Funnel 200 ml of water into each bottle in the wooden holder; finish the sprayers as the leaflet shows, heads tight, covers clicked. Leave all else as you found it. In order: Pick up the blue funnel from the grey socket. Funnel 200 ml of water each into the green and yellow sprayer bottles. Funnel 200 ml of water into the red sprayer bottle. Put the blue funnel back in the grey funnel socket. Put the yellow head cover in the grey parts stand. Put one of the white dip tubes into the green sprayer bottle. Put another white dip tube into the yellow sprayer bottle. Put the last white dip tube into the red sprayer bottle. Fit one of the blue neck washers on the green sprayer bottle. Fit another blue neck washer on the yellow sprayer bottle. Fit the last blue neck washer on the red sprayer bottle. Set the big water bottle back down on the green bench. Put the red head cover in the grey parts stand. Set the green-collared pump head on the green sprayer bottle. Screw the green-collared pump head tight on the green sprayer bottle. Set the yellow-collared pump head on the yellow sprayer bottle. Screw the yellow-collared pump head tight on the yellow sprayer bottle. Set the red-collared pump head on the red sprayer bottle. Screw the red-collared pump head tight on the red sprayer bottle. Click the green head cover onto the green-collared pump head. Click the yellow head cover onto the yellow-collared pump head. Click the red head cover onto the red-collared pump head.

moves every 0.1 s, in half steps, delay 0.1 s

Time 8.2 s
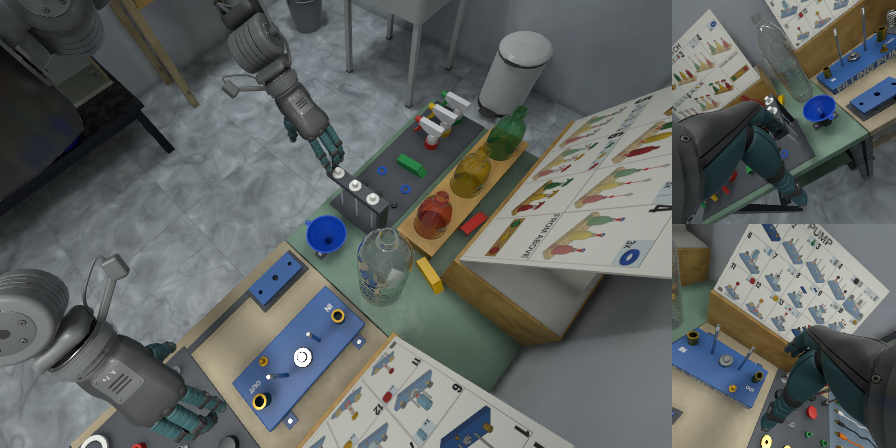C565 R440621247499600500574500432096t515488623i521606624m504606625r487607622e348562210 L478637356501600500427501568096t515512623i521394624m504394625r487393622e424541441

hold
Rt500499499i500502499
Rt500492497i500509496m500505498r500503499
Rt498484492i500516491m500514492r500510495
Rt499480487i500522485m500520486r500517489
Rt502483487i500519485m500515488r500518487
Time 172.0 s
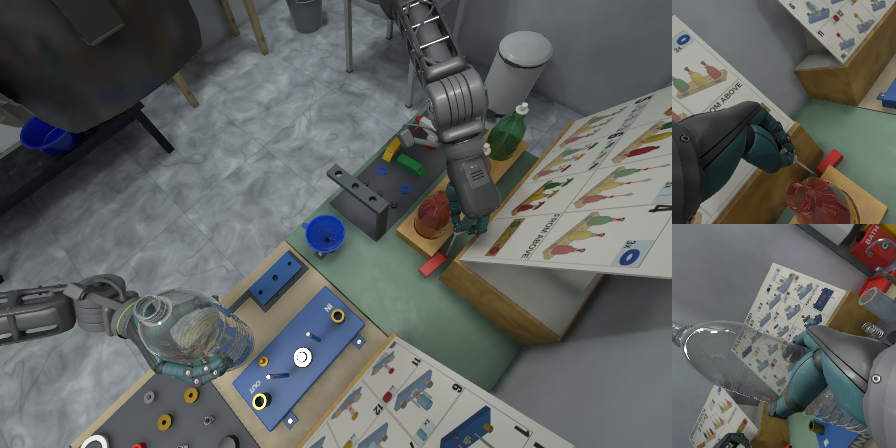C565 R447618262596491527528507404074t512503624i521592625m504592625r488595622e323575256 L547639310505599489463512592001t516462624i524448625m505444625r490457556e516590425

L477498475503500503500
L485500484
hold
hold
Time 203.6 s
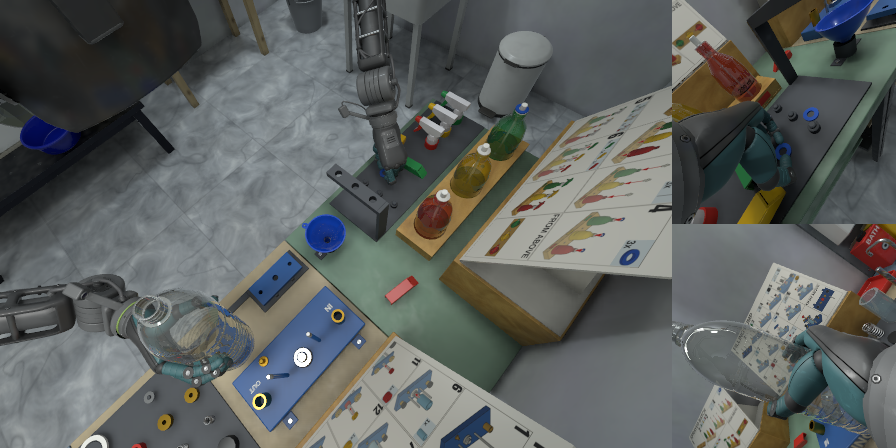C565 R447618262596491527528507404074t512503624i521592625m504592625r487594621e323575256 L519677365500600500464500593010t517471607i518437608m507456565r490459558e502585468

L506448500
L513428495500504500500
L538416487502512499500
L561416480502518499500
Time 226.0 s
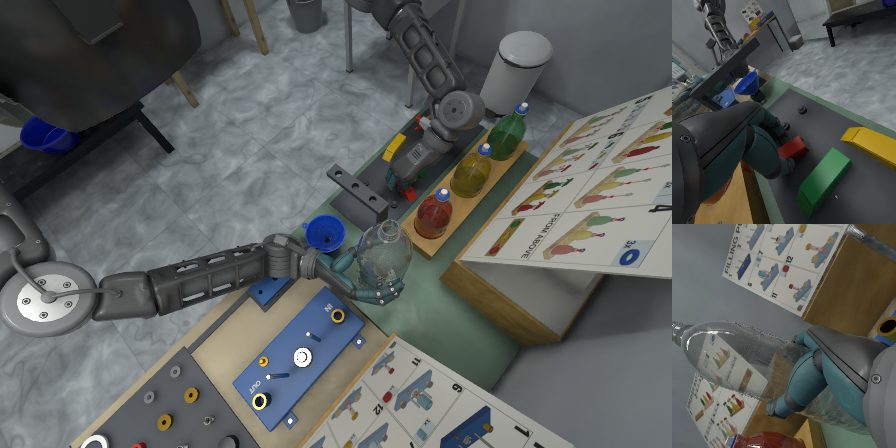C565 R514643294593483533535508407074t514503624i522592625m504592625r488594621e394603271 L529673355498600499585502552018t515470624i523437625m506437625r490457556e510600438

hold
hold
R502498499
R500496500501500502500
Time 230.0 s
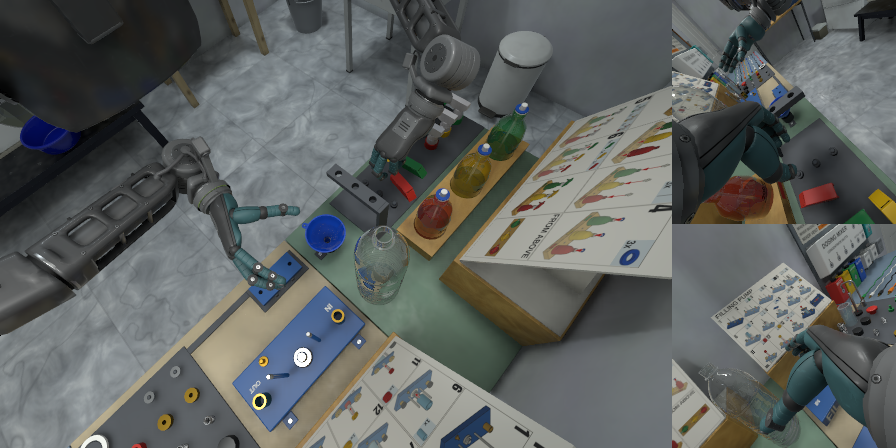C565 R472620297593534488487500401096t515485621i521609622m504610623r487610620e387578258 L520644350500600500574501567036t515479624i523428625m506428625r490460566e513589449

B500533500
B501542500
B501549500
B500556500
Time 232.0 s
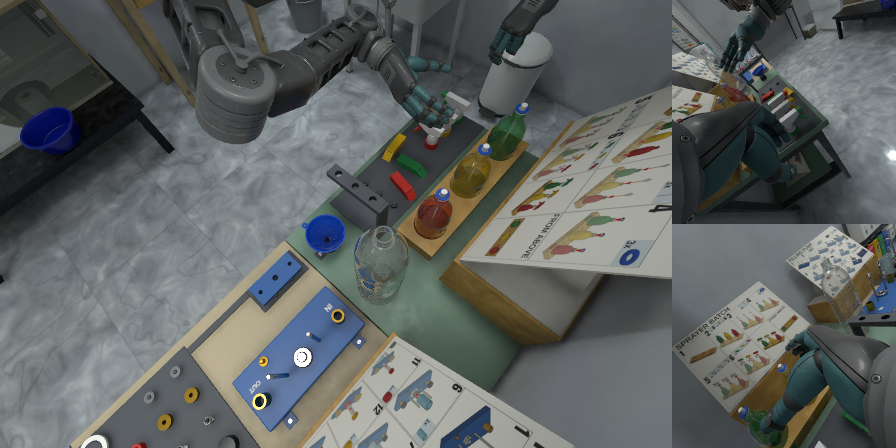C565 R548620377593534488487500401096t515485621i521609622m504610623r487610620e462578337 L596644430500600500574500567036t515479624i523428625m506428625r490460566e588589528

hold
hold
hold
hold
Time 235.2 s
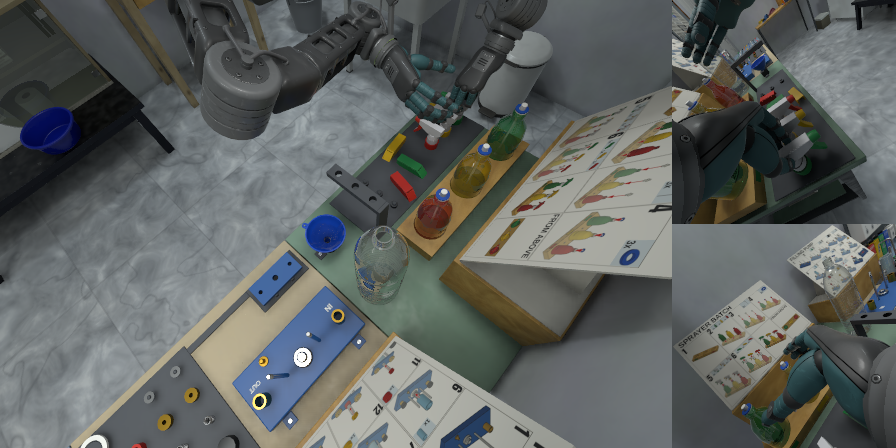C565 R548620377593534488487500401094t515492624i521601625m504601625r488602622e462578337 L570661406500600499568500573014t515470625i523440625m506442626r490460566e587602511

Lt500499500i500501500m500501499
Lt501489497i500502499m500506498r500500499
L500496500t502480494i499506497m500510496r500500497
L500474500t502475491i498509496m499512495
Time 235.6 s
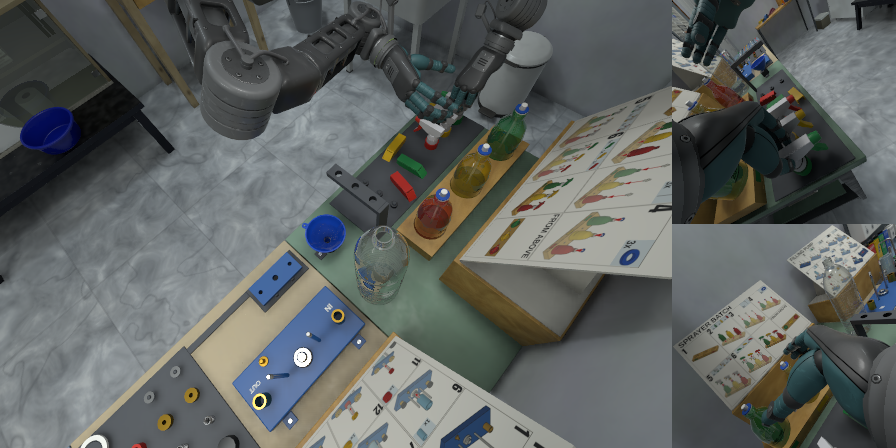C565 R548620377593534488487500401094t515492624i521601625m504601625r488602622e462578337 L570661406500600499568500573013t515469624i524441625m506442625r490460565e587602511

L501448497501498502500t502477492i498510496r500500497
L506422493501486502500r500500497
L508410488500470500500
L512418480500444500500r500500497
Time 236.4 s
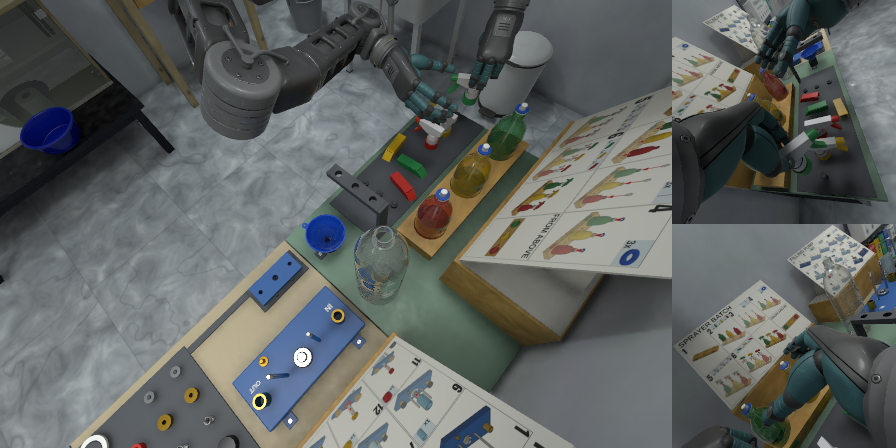C565 R548620377593534488487500401094t515492624i521601625m504601625r488602622e462578337 L573636400500600500516500599011t515468624i523442625m505443625r490459558e590595512

R502502499 L518454469500410500500t501478492r500499499
R513514501501502502500e523496508 L516454470500412500500e502504441
R529530503501504504500e547490520 L518454469500412500500e500502425
R550548506500508506500e572482536 L521456466500410500500r500499499e496502409
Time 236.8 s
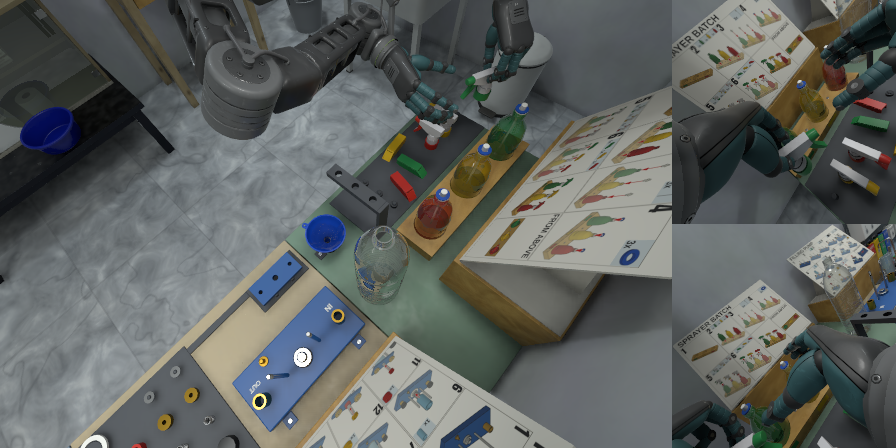C565 R549621377593534488487500401094t515492624i521601625m504601625r488602622e463578337 L577628395500600500462500593011t515468624i523442625m505443625r490458557e590596505

R563562507502510510500e586484548 L523458465500410500500e489500397
R570570509502512510500e580506554 L524462463502410499500e484496390
R572572508502512510500 L528466461502412499500e476492387
R566570508503510512500 L526470462503418501500e473488394
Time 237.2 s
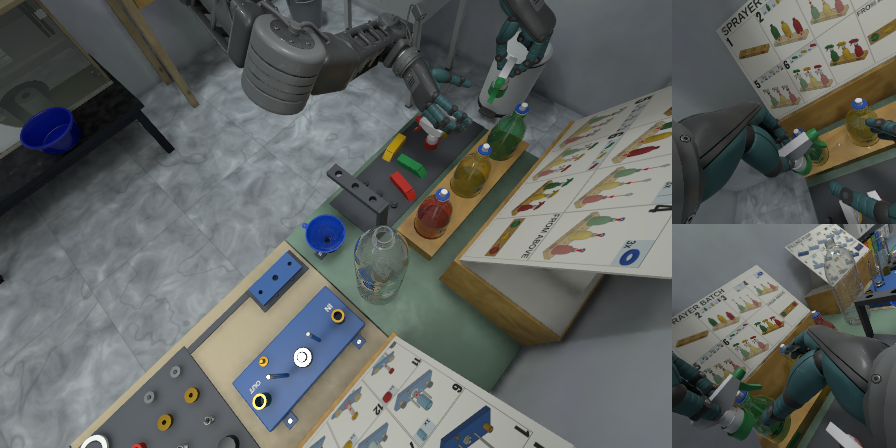C565 R563635378590540481479500402094t515492624i521601625m504601625r488602622e482579349 L582618387500600498411500545011t515468624i523442625m505443625r490457556e587595480

R561564506504508509500 L523476465503426501500e479464409
R558558505503508507500 L523478465503428501500e496404420
R559554502501506508500 L527476466502422499500e498364425
R559548496500500506500 L531482470502430499500e488384436
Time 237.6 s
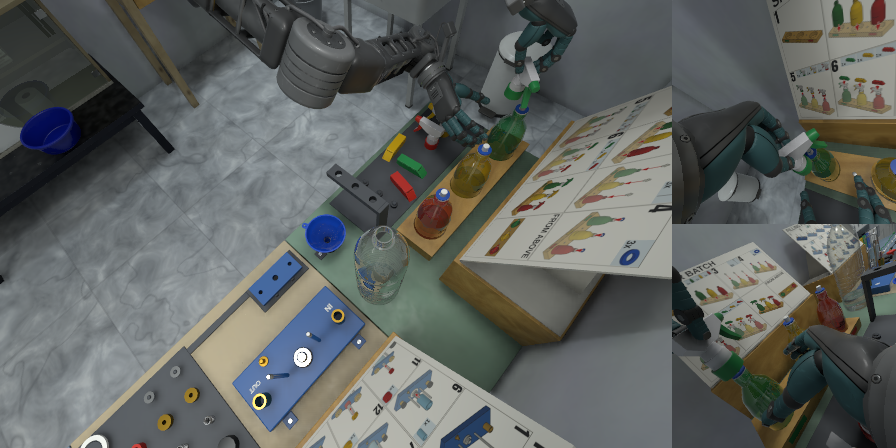C565 R574647379586545477474500404094t515492624i521601625m504601625r488602622e488585357 L586614380499600499400499500011t515468624i523442625m505443625r490457556e585586467

R553538487501494502500 L522504479500450500500e481438452
R543530485501492502500 L508518488500472500500e485480474
R538524487501492502500 L500512496e492492486
R529512493 Le498488494
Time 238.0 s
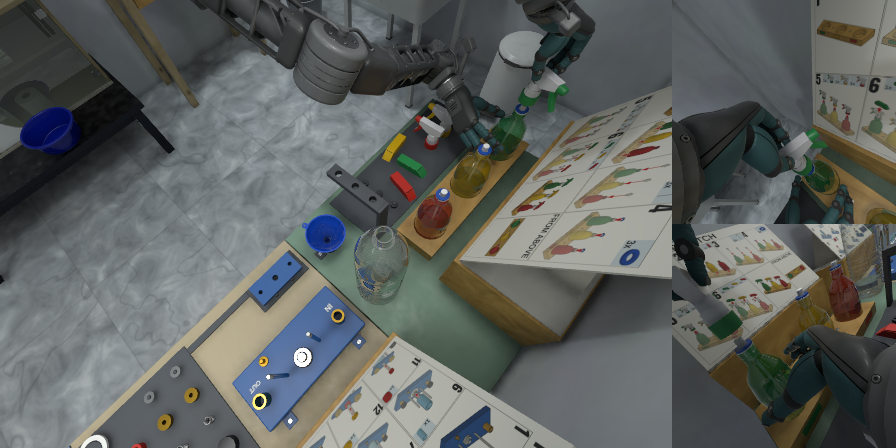C565 R585656377585547478475500403094t515492624i521601625m504601625r488602622e492590363 L591614376499600499407499463011t515468624i523442625m505443625r490457556e582571456

R513508495
Lt500479493m500512494r500499500
hold
hold
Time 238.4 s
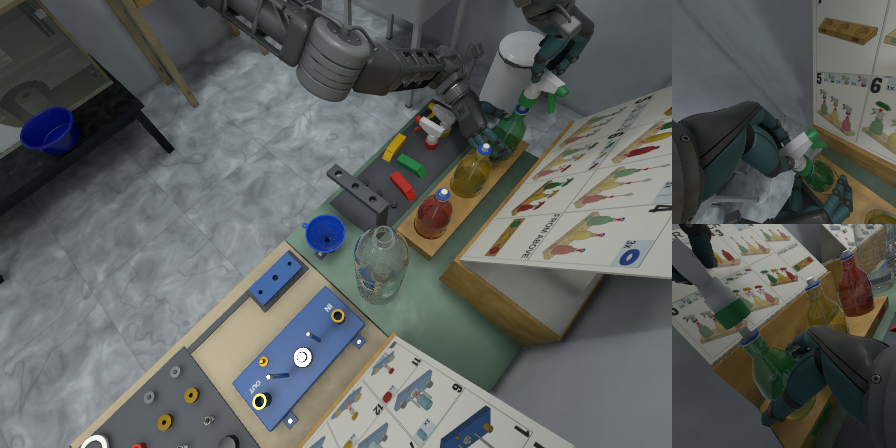C565 R588657376586548480477500403094t515492624i521601625m504601625r488602622e493591365 L591614375500600499407499462011t515468624i523442625m505443625r490457556e582569456

L502500499
Rt500507500i500494500m500494500r500494500
R502500499t500513500i500488500m500488500r500488500
R504500499499498498500t500513500i500489500m500488500r500488500
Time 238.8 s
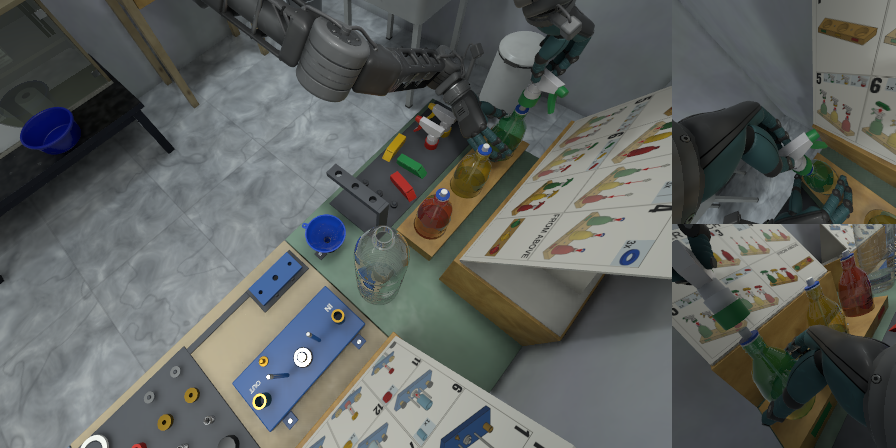C565 R588657376586548480477500403087t515496624i521597626m504598625r488599622e493591365 L591614375500600499407499462011t515468624i523442625m506443625r490456556e582569456

R504502500t500512500i500490500m500488500r500488500
R503502501t500503500i500489500m500488500r500488500
Rt500499500i500489500m500499500r500488500
R503500503t500508500i500499500m500499500r500498500e496510501
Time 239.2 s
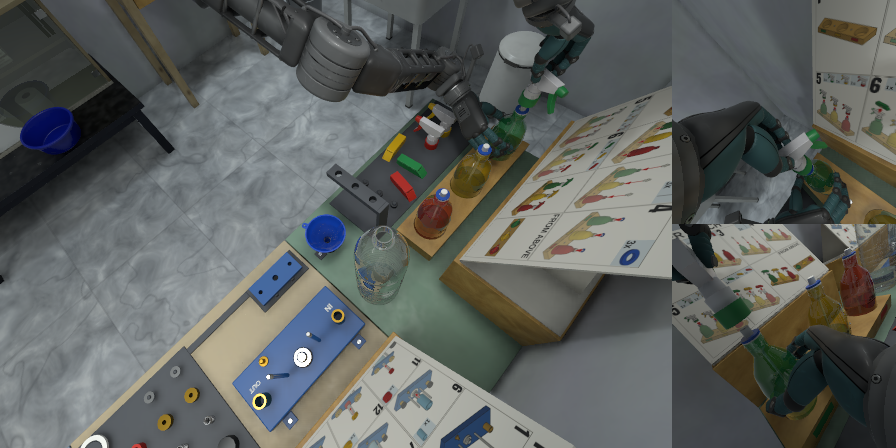C565 R589658376586547481478500402066t516503624i521585626m504586626r488583622e493591365 L591614375500600499407499462011t515468624i523442625m506443625r490456556e582569456

Rt500520500i500497500m500499500r500501500e496512501
Rt501528498i500492499m500495499
Rt501528497i500489499m500494499r500497500
hold
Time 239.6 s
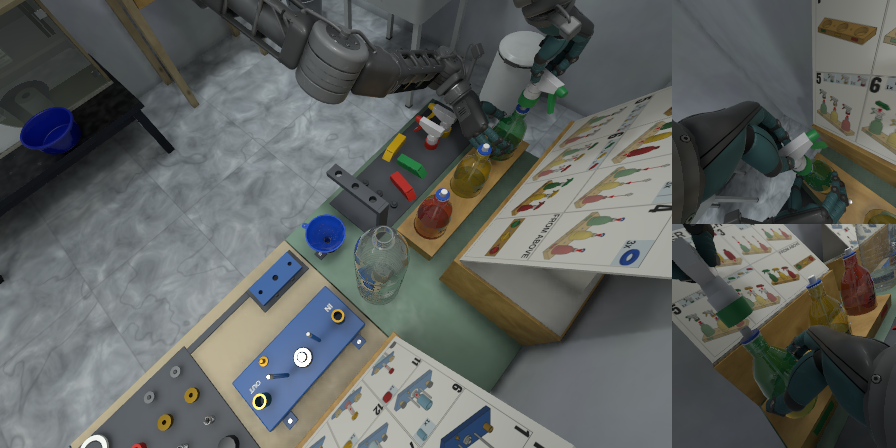C565 R590658377586547481478500402064t516507625i521586625m504587625r487585622e492592365 L591614375500600499407499462011t515468624i523442625m506443625r490456556e582569456

Rm500493499
Rt501526496i500487499m501492499
hold
hold
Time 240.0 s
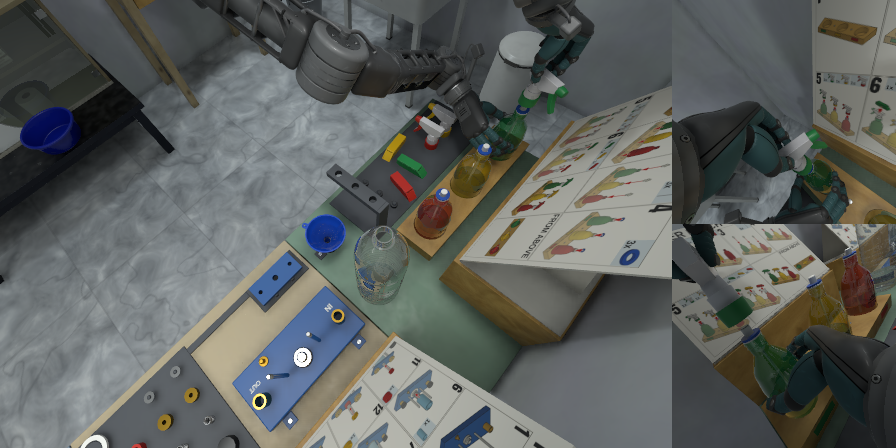C565 R590658377586547481478500402063t516508624i521586625m504587625r487585622e492592365 L591614375500600499407499462011t515468624i523442625m506443625r490456556e582569456

hold
Lt501478492i499509497
hold
Rt500527496i499486499m500491499
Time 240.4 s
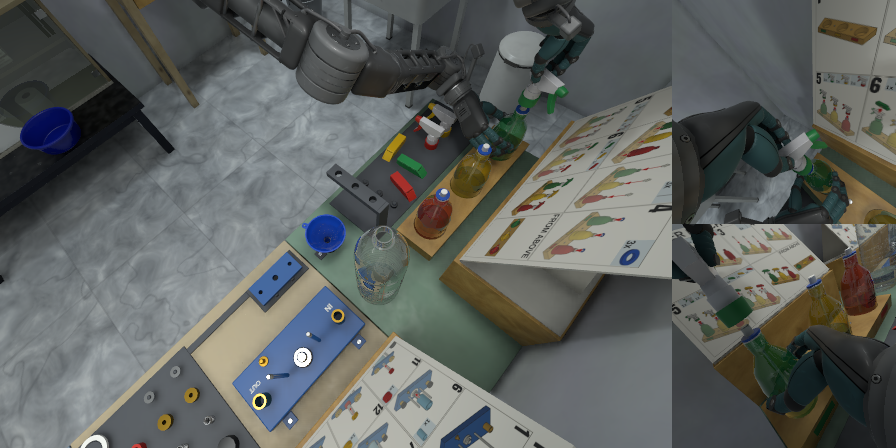C565 R590658377586547481478500402063t516509624i521586625m504587625r487585622e492592365 L591614375500600499407499462011t515468624i523442625m506443625r490456556e582569456

hold
hold
R499500498
hold
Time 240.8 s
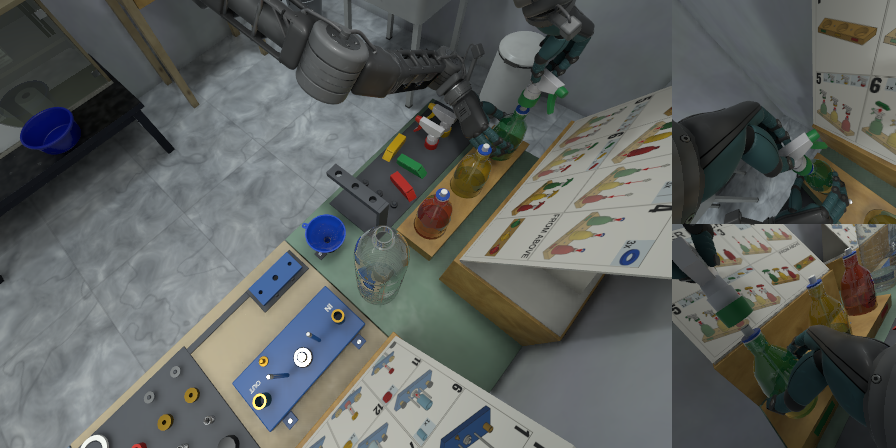C565 R590658377586547481478500402062t516509624i521586625m504587625r487585622e492592365 L591614375500600499407499462011t515468624i524442625m506443625r490456556e582569456

R499502498
hold
hold
L499504498501500497500
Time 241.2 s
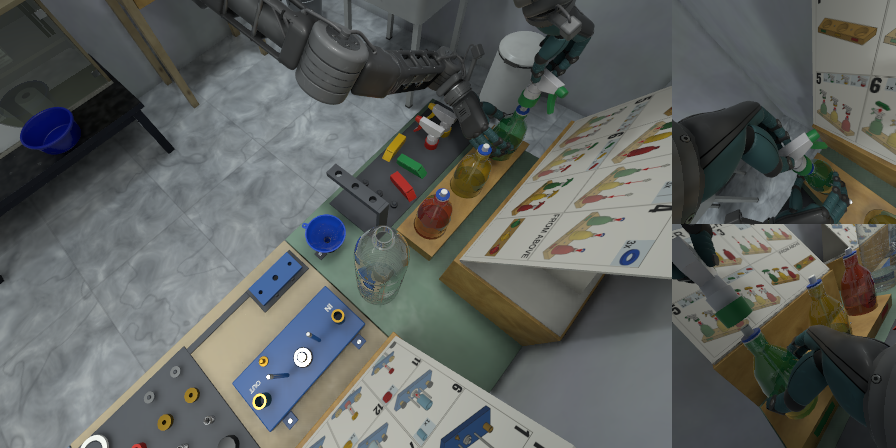C565 R590658376586547481478500402062t516509624i521586625m504587625r487585622e492592365 L591614375500600499407499462011t515468624i524442625m506443625r490456556e582569456

L499510498502500495500e496496495
L499516498e497488493
L500520500e500492500
L501520502m500513493e502496499
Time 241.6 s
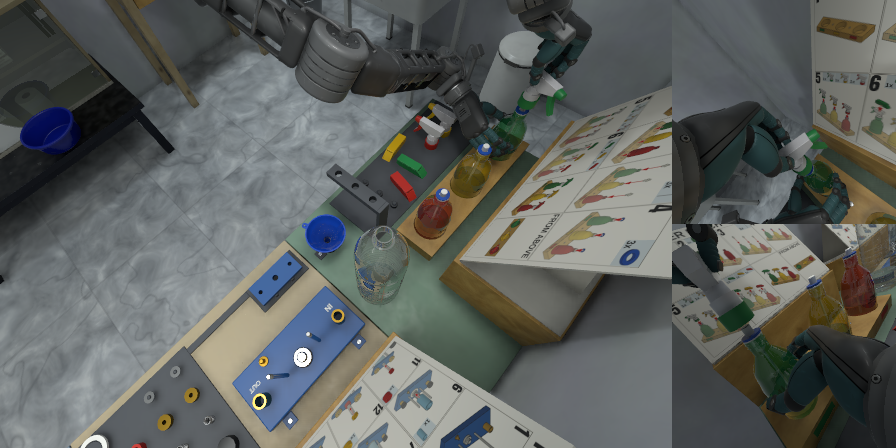C565 R590658376586547481478500402062t516508624i521586625m504587625r487585622e492592365 L591616375502600500407502462011t515468624i524442625m506443625r490456556e582568455

L498512501500500500500e501492502
L500512500e499492498
L500506500e499486498
L501510502e501492502
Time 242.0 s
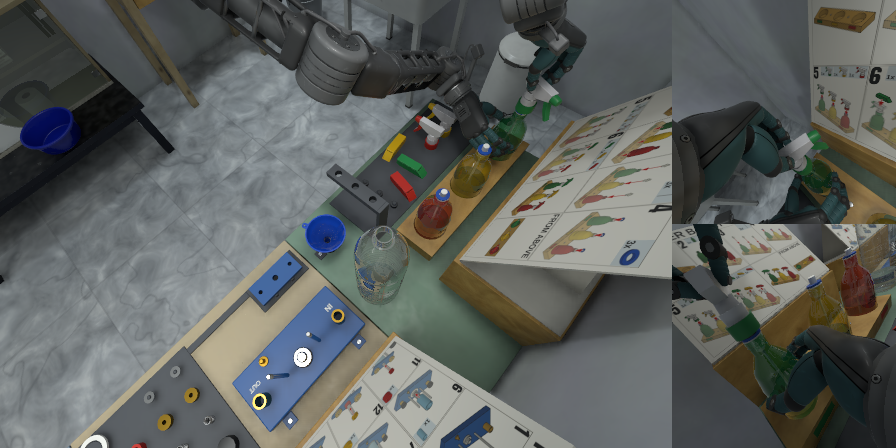C565 R589658376586547481478500402062t516509624i521585625m504587625r487585622e492592365 L591618375502600500407502462011t515468624i524442625m508443625r490456556e582567455

L501506502e501488497
L500508500e499488498
L500508500e501492497
L498508501e501498497
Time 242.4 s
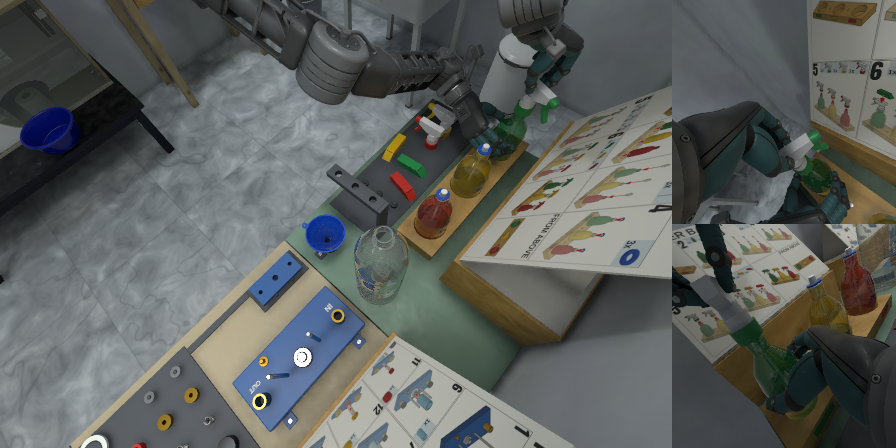C565 R589658376586547481478500402062t516509624i521585625m504587625r487585622e492592365 L591621375502600501407502462011t515468624i524442625m508443625r490456556e582564455

R500500500 L498510501e501502497
hold
L500502500
hold
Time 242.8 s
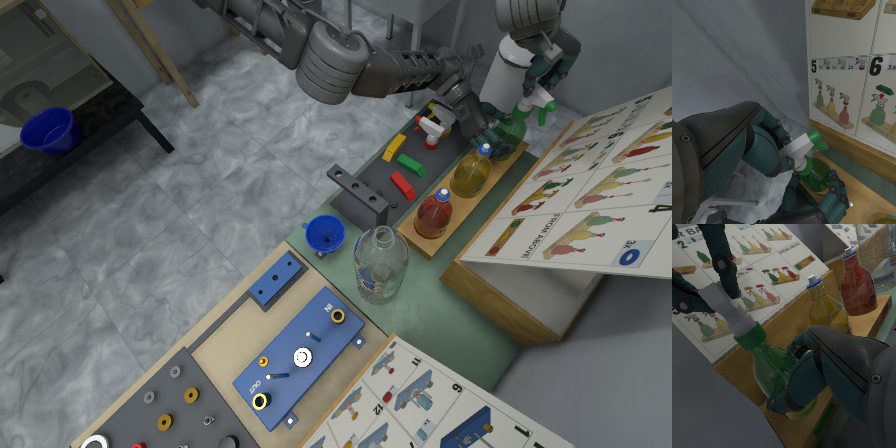C565 R590658376586547481478500402062t516509624i521585625m504587625r487585622e492592365 L591622375502600500407502462011t515468624i524442625m508443625r490456556e582565455

hold
hold
L500504500t502478492i498507497
L500506500500502500500
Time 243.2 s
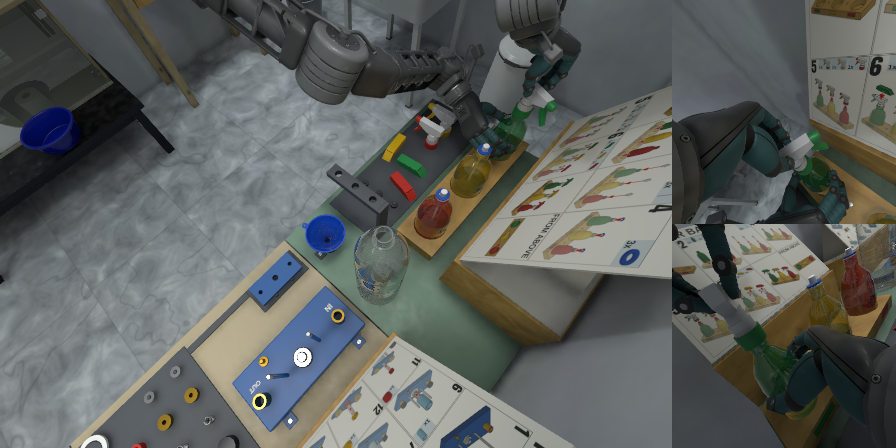C565 R590658376586547481478500402062t516509624i521585625m504587625r487585622e492592365 L591622375502600500407502462011t515468624i524442625m508443625r490456556e582565455

L500508500500514500500
L502506499501530502500
L500506500503544501500
L500506500502552499500
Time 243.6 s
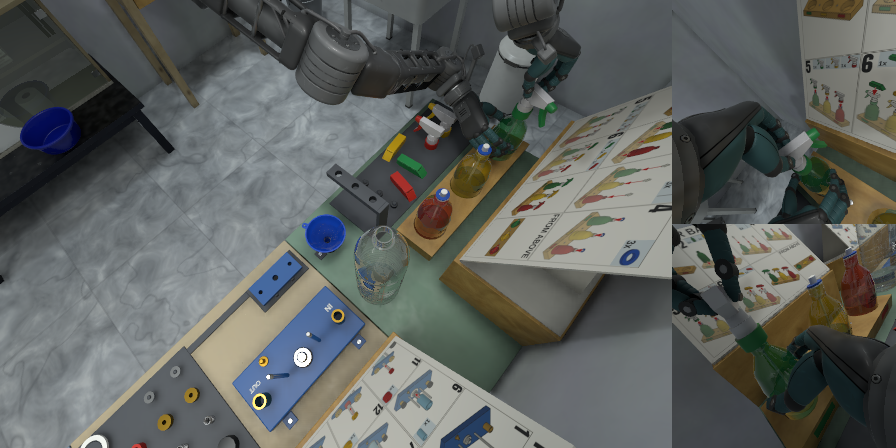C565 R590658376586547481478500402062t516509624i521585625m504587625r487585622e492592365 L591623375502600500403502475011t517468624i523441625m508444625r490456556e584564458

L500504500501562502500
L500504500501570502500
L499504498501576502500
L499504498501576502500
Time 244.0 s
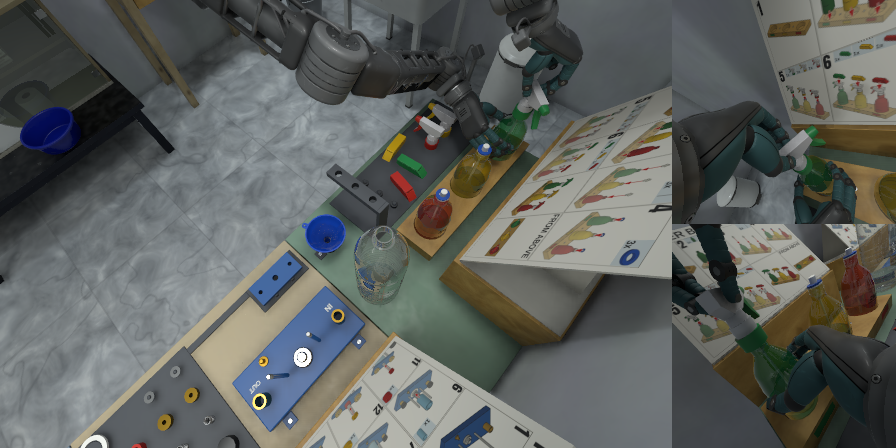C565 R590658376586547481478500402062t516509624i521586625m504587625r487585622e492592365 L591623375502600501402502519011t517468624i523441625m508444624r490456556e590563469

L499502498501576502500
L497504499500576500500t498479492i499509497
L497504499500576500500
L497504499501576502500
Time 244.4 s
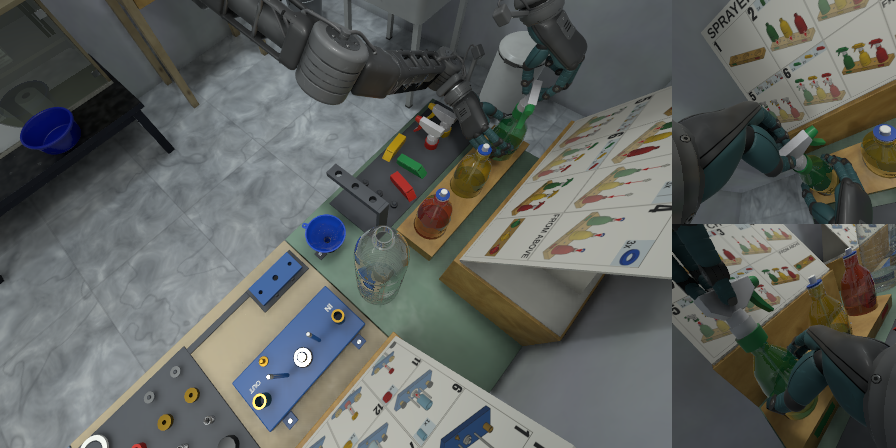C565 R590658376586547481478500402062t516509624i521586625m504587625r487585622e492592365 L591623374502600501425501566011t517468624i523441625m508444624r490456556e594564480

L497504499501576502500
L499504496501574502500
L497504499500564500500
L497504499500550500500
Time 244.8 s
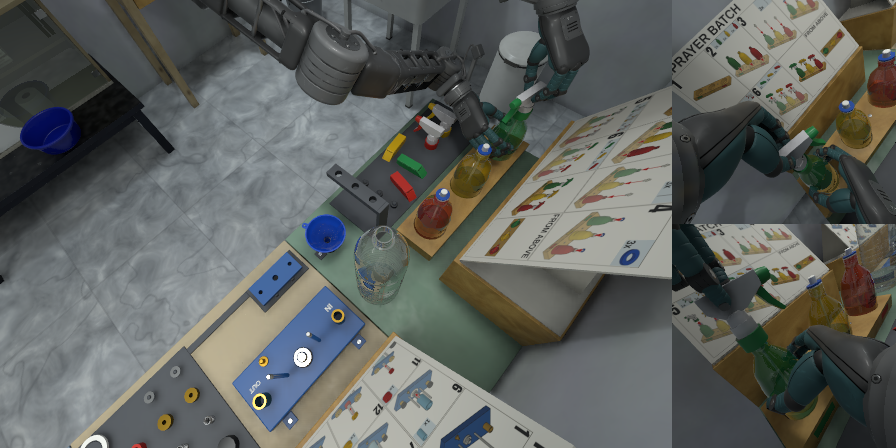C565 R590658376586547481478500402062t516509624i521586625m504587625r487585622e492592365 L591623374502600501468500595011t517468624i523442625m508444624r490456556e595565487

L498504501500530500500
hold
hold
hold
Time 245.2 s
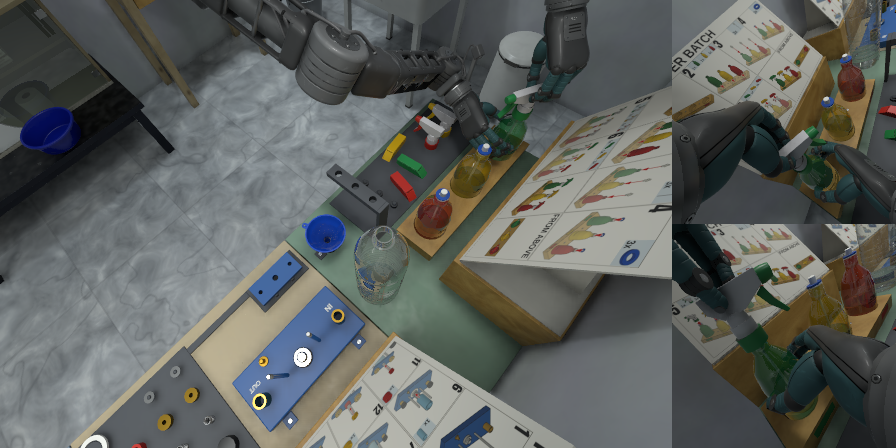C565 R590658376586547481478500402062t516509624i521586625m504587625r487585622e492592365 L591623374503600501485500599011t517468624i523442625m508444624r490456556e595566488

L500500500t498489497i500504499m498506497
L500498500t501500500i500501500m500501500
Lt500502500i500498500m500498500
L500494500t500504500i500496500m501496500
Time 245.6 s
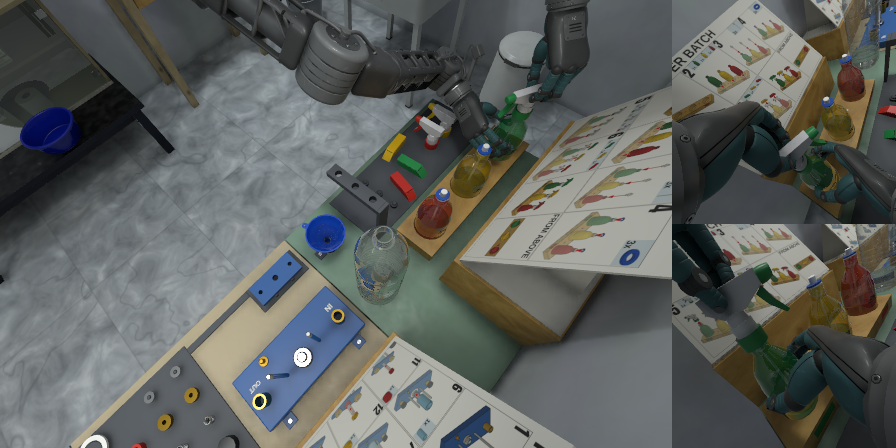C565 R590658376586547481478500402062t516509624i521586625m504587625r487585622e492592365 L591623374502600501485500599013t517470625i524441625m507444625r490456556e595566488

L499478498t499509500i500488500m501485500r500501502
L500462496496500500500t498515499i500485500m500482500r500501505
L501462476480498499500t498509499m499486500r500501505
L501472459464498497500t499504500i500494500r500501505
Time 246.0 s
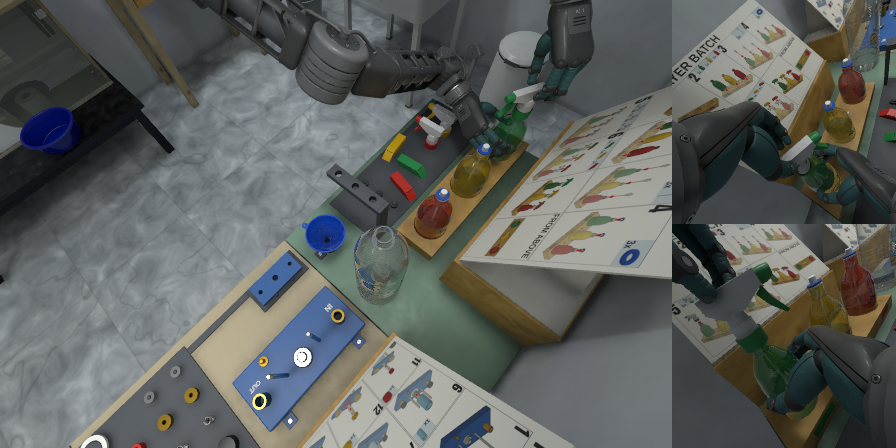C565 R590658376586547481478500402062t516509624i521586625m504587625r487585622e492592365 L591617373503600498485502599038t516481624i523428625m508428625r490458559e596565488

L499484444451498496500t499499500r500501505
L500488440446498494500m499499501r500502504
L495504448453496495500r500501503
L486516460462496496500
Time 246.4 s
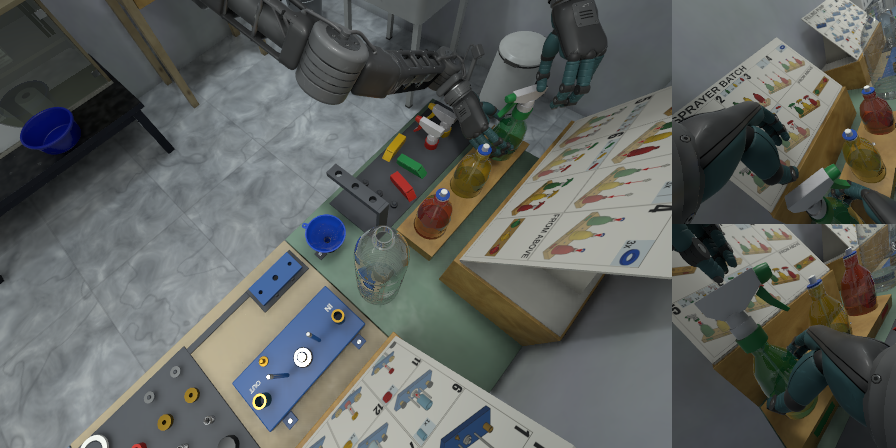C565 R590658376586547481478500402062t516509624i521586625m504587625r487585622e492592365 L591614360506594466484535592043t515482624i523425625m507424625r490459565e595573489

L483528479478494498500
L481530497491492499500
L477520511497488499500
L470510523500484500500e496526510
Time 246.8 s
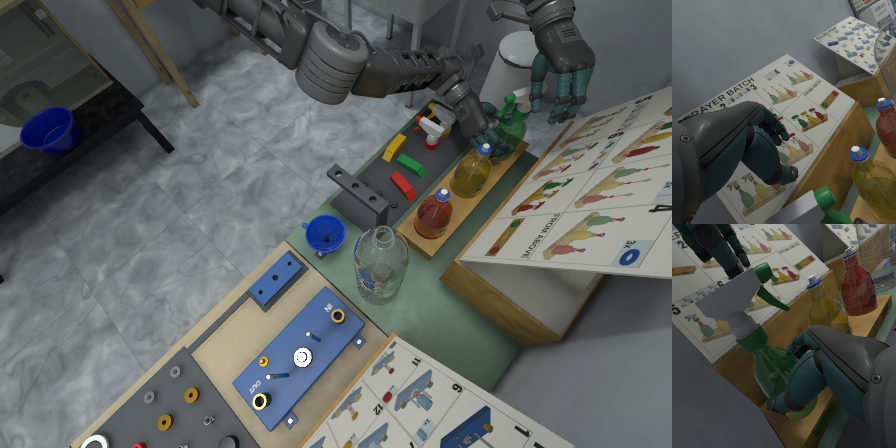C565 R590658376586547481478500402062t516509624i521586625m504587625r487585622e492592365 L588619357509588454480547586043t515482624i523425625m506424626r490459566e593584490

L470504544500478500500e497522525
L478500563500472500500e498522538
L498502576500468500500e498520550
L524502577502468499500t500501501e500508549
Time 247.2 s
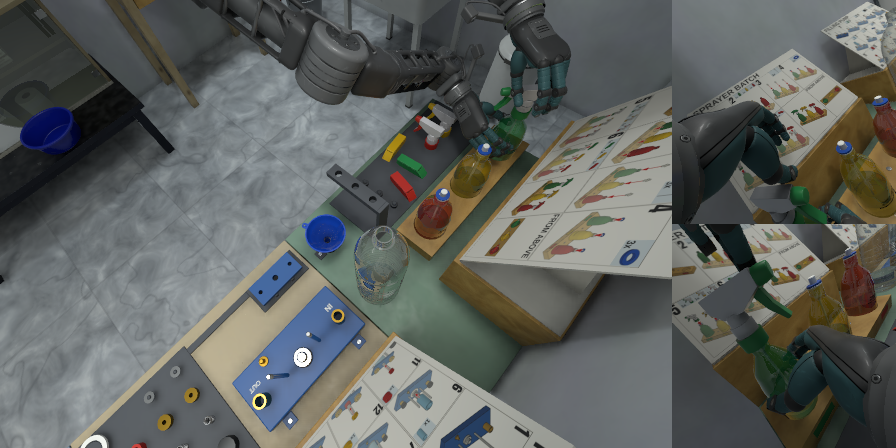C565 R589658376586547481478500402062t516509624i521585625m504587625r487585622e492592365 L583619364516588456468547582042t515481624i523425625m506424626r490459566e593587494

L551502564502468499500e501502545
L569502544502468499500e501498530
L578504517500468500500
L580502490500470500500t498502500
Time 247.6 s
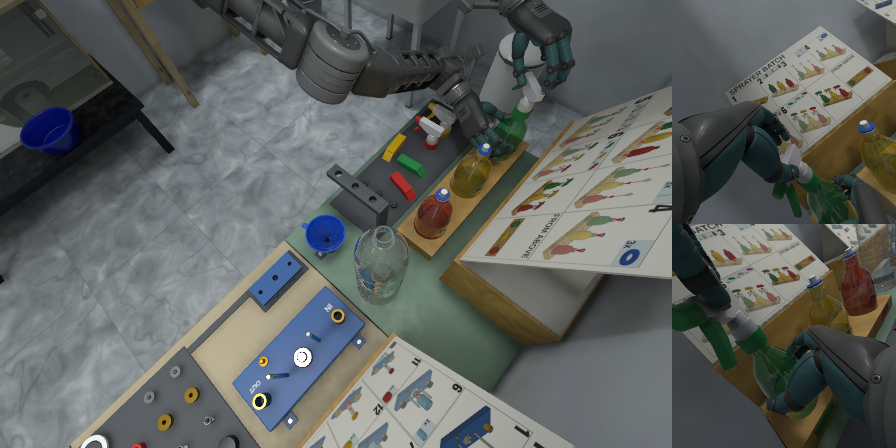C565 R590658376586547480478500402062t516509624i521585625m504587625r487585622e492592365 L592619378525588461450547573042t517481625i523425625m506424626r490459566e593588503

L567502463502470499500
L549500444502468499500t498499499
L519502430499468498500e483510399
L493500429499468498500t499497499
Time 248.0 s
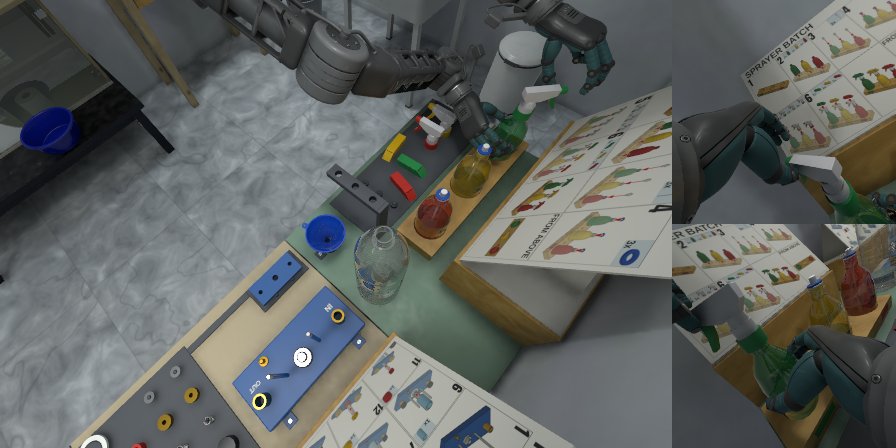C565 R590658376586547480478500402062t517509624i521586625m504587625r487584622e492592365 L607620371534589469433546559045t514484625i523425625m506424626r490459566e591591488

L464498441499468498500t500497500
L443500458500468500500t501498500
L428502486500470500500t502499500
L425504512502470499500t503500500e471512449
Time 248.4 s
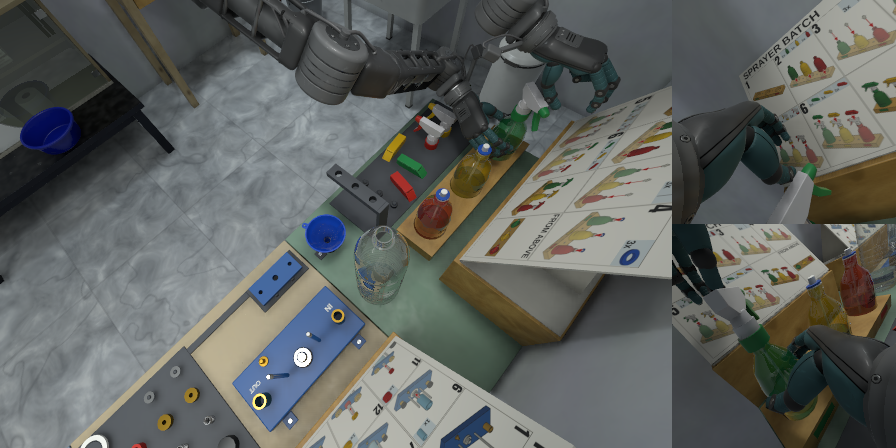C565 R589658376586547480478500402062t517509624i521586625m504587625r487584622e492592365 L600620360540589477422546542041t513480624i523425625m506424626r490459566e584594470

L435504543502468499500e481514473
L450502565502468499500t503502501e490514491
L477504578502468499500t501503501e501514513
L502502581502470499500e508510525
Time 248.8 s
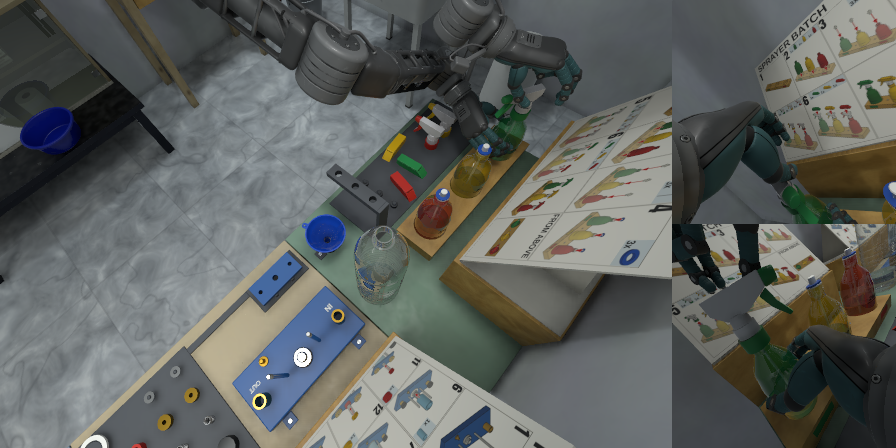C565 R589658377586547481478500402062t516509624i521586625m504587625r487585622e492592365 L588620370544589486415546524040t517479624i523425625m506424626r490459566e582596467

L517504564502476499500t499503500e511504528
L521498543500484500500e509502522
L514480518501490502500t497502500
L504464500501492508500t496500500e507476491
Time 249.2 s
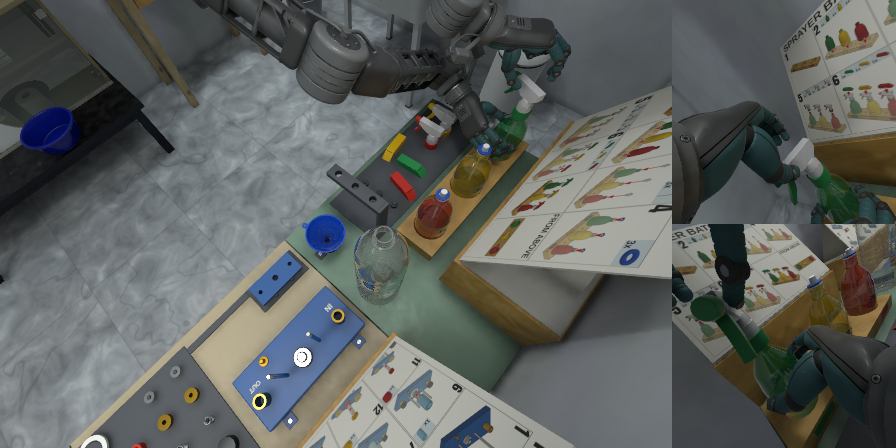C565 R590658377586547481478500402062t516508624i521585625m504587625r487585622e492592365 L591620382546589493412546511045t518484625i523425625m506424626r490459566e584597472

L501470487499484520500e513432467
L503488481497474531500t497497499e511412457
L505498479498466538500t500498500e501420454
L502504478497460546500e489450455
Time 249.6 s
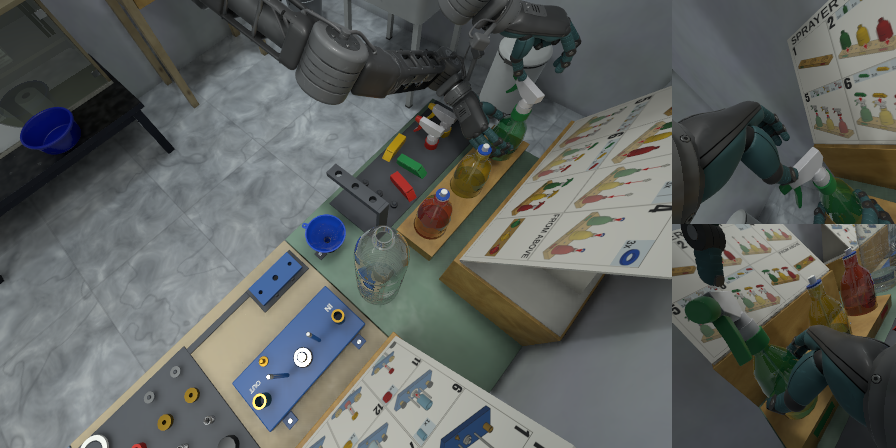C565 R590658376586547481478500402062t516509624i521585625m504587625r487585622e492592365 L592616380535593496406535501044t514483625i523425625m506424626r490459566e585586466

L503506475498460548500t501499500e482468455
L503506480497466540500e484486470
L501504487498476527500e487494479
L500502496499488513500e494498491
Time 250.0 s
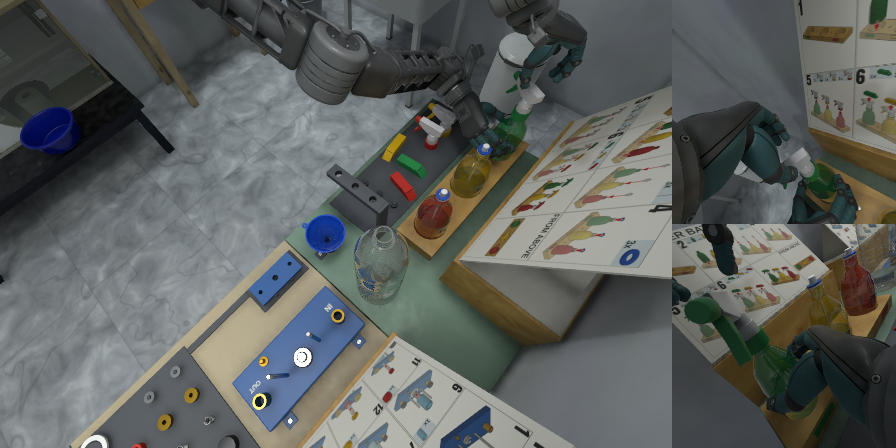C565 R590658376586547481478500402062t516509624i521585625m504587625r487585622e492592365 L591617375503600500404503473042t515482624i523425625m506424626r490459566e582578457

L501500497
hold
hold
L498516501t500495500i500504500m500506499e503494501
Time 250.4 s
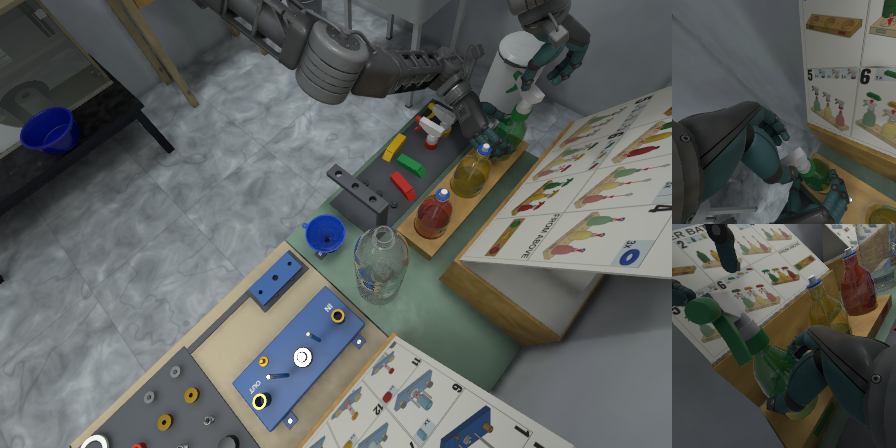C565 R590658376586547481478500402062t516509624i521585625m504587625r487585622e492592365 L591617375500600500405499470042t515482624i523425625m506424626r490459566e582578457

L499530503e505488502
L501536504i500504500m500505500e505486502
L501530502t500496500i500504500m500504500e503490503
L500518500t500496500i500504500m500504500e501496502
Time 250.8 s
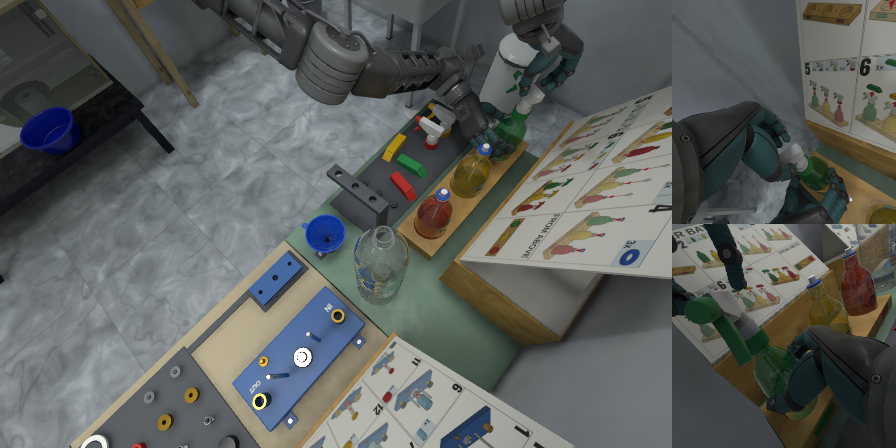C565 R590658376586547481478500402062t516509624i521585625m504587625r487585622e492592365 L591622375500600500405500470033t515477624i523429625m506430625r490459566e583576457

Lt500496500i500504500m500505500e501498502
L500502500t500496500i500504500m500504500
Lt500495500i500504500m500504500
Li500504500m500505500
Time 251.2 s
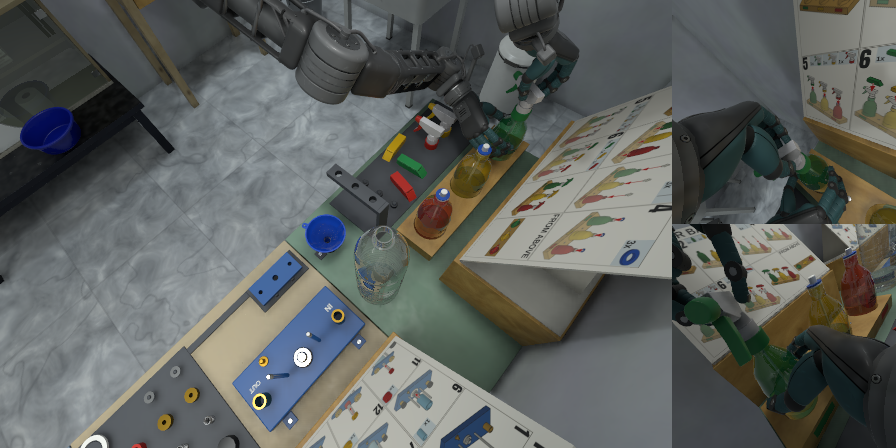C565 R590658376586547481478500402062t516509624i521585625m504587625r487585622e492592365 L591624375500600500405500470023t515473624i523434625m506435625r490459566e583576458

Lt500496500i500504500m500505500
Lt500496500i500504500m500505500
Lt500495500i500504500m500505500
Lt500500499i500504500m501500500
